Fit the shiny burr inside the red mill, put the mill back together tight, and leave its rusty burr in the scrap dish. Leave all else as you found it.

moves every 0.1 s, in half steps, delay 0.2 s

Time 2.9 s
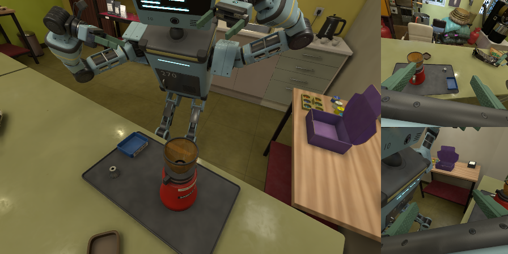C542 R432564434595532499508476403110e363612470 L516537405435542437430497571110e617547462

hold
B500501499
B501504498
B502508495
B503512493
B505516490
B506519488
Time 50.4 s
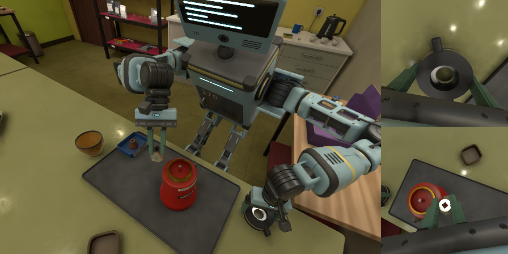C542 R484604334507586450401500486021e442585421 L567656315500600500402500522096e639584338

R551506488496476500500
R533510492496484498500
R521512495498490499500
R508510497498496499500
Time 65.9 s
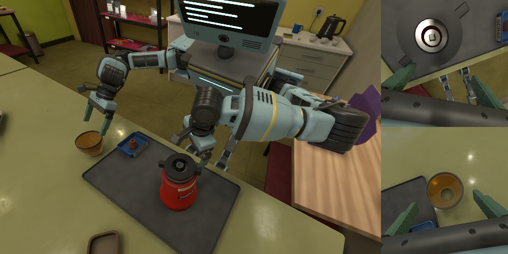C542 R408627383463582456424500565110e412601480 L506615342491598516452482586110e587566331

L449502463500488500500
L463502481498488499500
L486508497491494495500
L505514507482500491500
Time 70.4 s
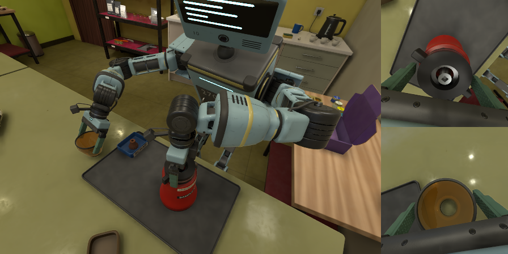C542 R400645374463582456424500565109e414607473 L498617332500600500524500597109e575566333

L536454487494480508500
L553466480491470513500
L572478474491460518500
L585488470491454522500e619496496
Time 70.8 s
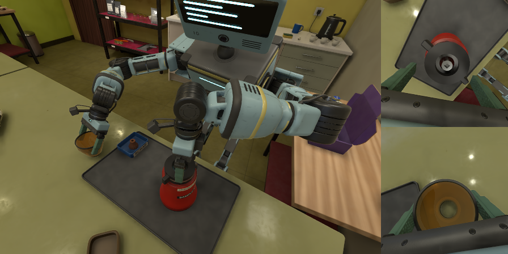C542 R400645374463582456424500565098e414607473 L503607331496600496513504599109e585562333

L593492469492452525500
L593490469493452526500
L590492470495452527500
L587492471496454529500e616548519
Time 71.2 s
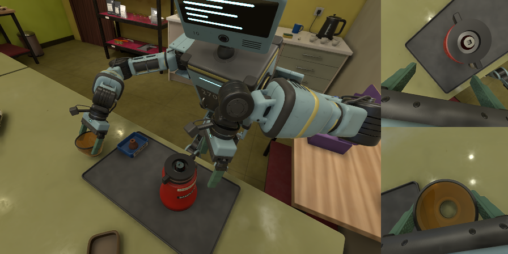C542 R400645374463582456424500565098e414607473 L522605324481597486478510597109e612563333

L579492473498460526500
L568494477500468522500
L544494484501478516500
L527496491500486509500
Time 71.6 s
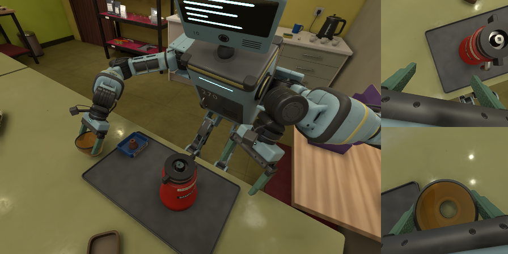C542 R400645374463582456424500565098e414607473 L540603318468591475447504584109e634572338

hold
L504500497500498500500
hold
hold
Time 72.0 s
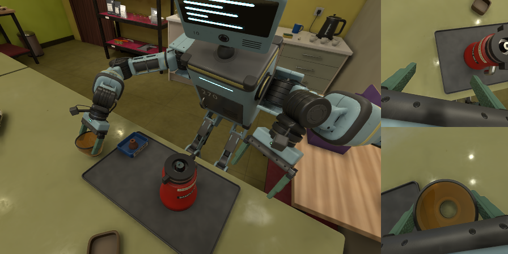C542 R400645374463582456424500565098e414607473 L545602316464589472439500579109e638574339

hold
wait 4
R502482501
R505460498
R523436490500496500500
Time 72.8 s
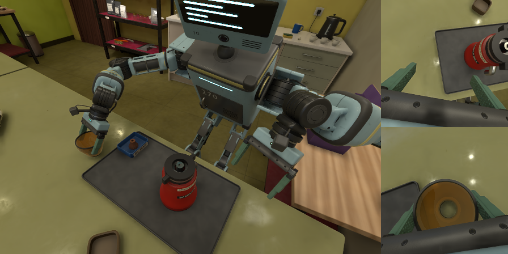C542 R400645374463582457424500565098e414607473 L545602316465589472439500579109e638574339

R543426482502490501500
R564424472503486499500
R577430463503482499500
R585434461503480499500
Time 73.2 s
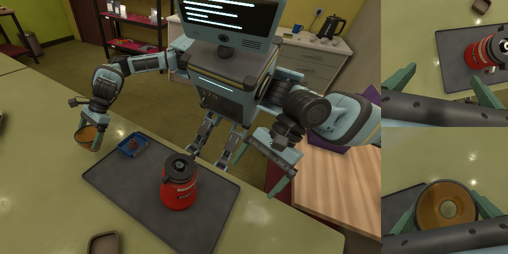C542 R407631371465582455421500561098e414602468 L545602316465589472439500579109e638574339

R585438461503480499500e514464442
R585444461501482498500
R585448461501482498500 L500500500
R585452463500480500500
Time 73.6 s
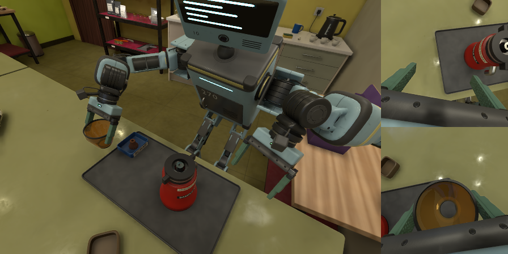C542 R425617362472583452413499549098e417595455 L545602316465589472439500579109e638575339

R585456463500480500500
R585460463500480500500
R585462461500480500500
R585468461500482500500
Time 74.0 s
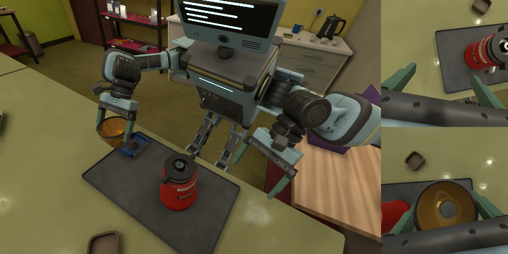C542 R443607354480584449407500536098e423590443 L545602316465589472439500579109e638575339

R585472461500482500500
R585478461498480499500
R585482463498480499500
R585486463498482499500
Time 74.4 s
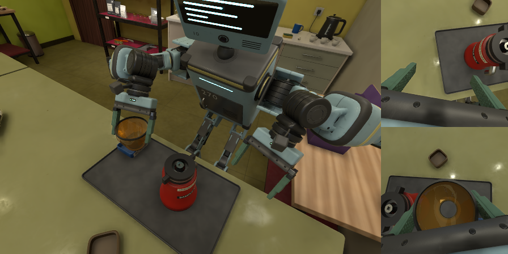C542 R462600345487584447403500522098e431585431 L545602316465589472439500579109e638575339

R587488462497480501500
R587494462497480501500
R582498463497482501500
R570502469498484499500
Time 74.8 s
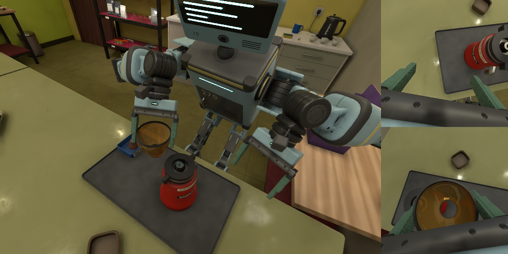C542 R480597336495583444400500508098e442583421 L545602316465589472439500579109e638575339

R558506476498486499500
R540510483497490501500
R523512490
R509510496498498499500
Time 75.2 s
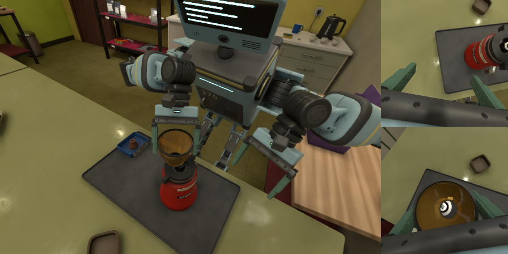C542 R495599329502582443400499496098e450583415 L545602316465589472439500579109e638575339

R501508498
hold
hold
hold
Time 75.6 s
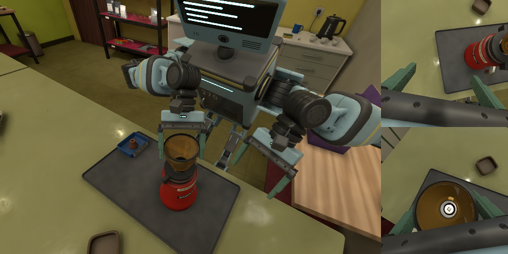C542 R496600328503582442400500495098e450584415 L545602316465589472439500579109e638575339

R499500502
hold
R497502501
R500506500
R500508500
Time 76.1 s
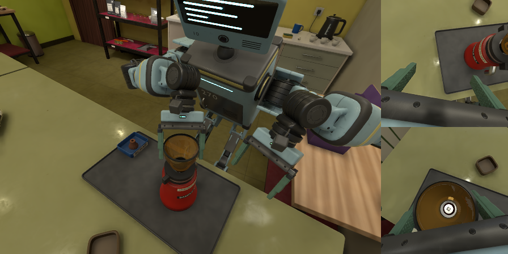C542 R496601329503582442400500495098e450584415 L545602316465589472439500579109e638575339

R500508500
R500508500
R500510500
R500510500
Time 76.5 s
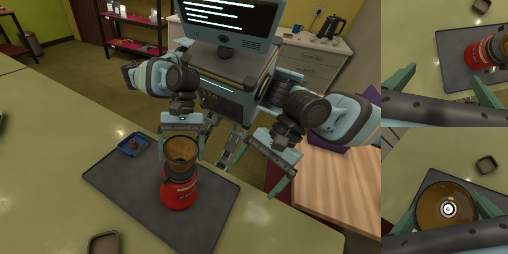C542 R496602329503582442400500495098e449585415 L545602316465589472439500579109e638575339

R500508500
R500504500
hold
hold
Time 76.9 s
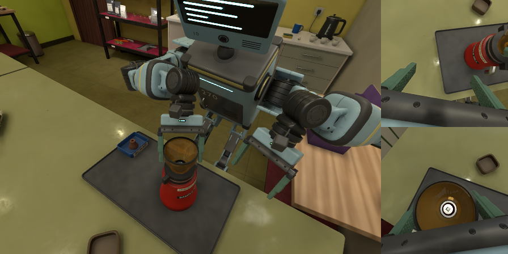C542 R496604329503582442400500495098e449586415 L545602316465589472439500579109e638575339

R500502500502500501512
hold
R500502500500500500500
hold
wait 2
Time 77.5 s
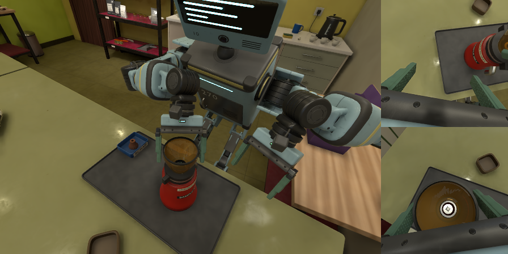C542 R496604329502582443400500495110e449586415 L545602316465589472439500579109e638575339

R501494503
R501488507
R500474518
R498460530
R496448538
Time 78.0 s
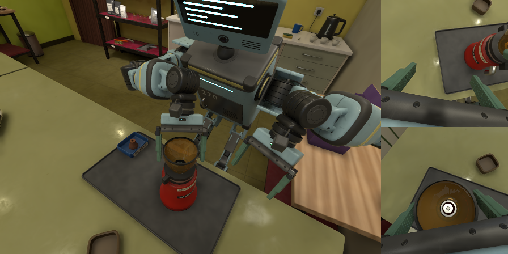C542 R496602330502582443400500495110e448585416 L545602316465589472439500579109e638575339

R496440543
R497434546
R498432548
R499442542
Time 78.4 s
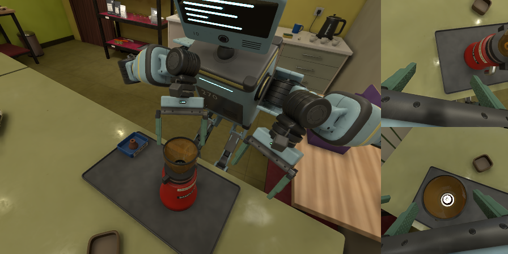C542 R495590338503582443400500495110e445578419 L545602316465589472439500579109e638575339

R499458529
R499476515
R499492506
hold
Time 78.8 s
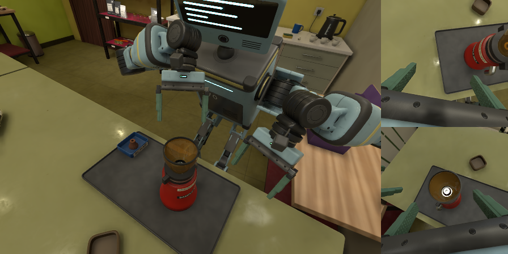C542 R495579346503582442400500495110e444573421 L545602316465589472439500579109e638575339

hold
hold
hold
hold
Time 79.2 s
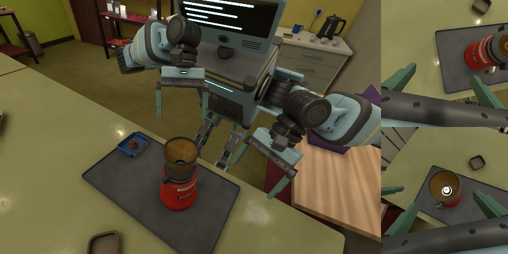C542 R495579347503582443400500495110e444573421 L545602316465589472439500579109e638575339

hold
hold
hold
hold
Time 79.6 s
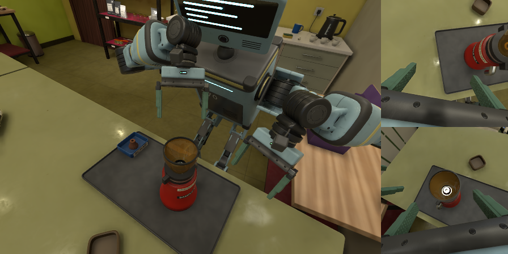C542 R495579347503582443400500495110e444573421 L545602316465589472439500579109e638575339

hold
hold
hold
hold
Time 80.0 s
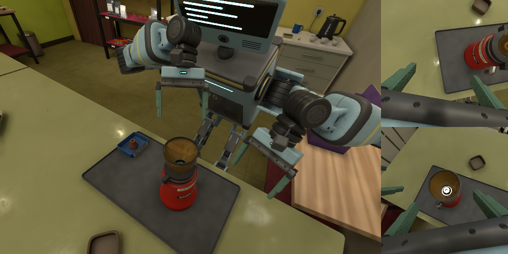C542 R495579347503582443400500495110e444573421 L545602316465589472439500579109e638575339

done
